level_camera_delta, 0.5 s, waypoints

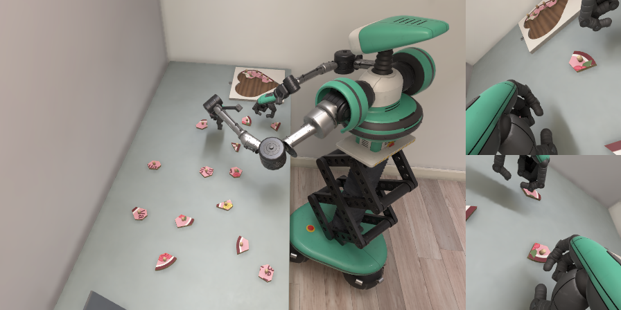R 148 1054 1319, -1 100 -1, -91 0 41, 10, tips 17 29 106, 18 65 108, 7 43 74, -10 40 66, -22 39 59. L -49 1056 1258, 0 100 0, -10 0 -99, 10, tips 18 -29 107, 18 -65 108, 6 -43 74, -10 -40 66, -22 -39 59. Base. Camera 1942, 0 70 71, 100 0 0

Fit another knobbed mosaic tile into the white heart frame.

R500500499500500500501t500500500i500500500m500500500r500500500l500501499 L500500499500500500501t500500500i500500500m500500500r500500500l500500500 B446570613
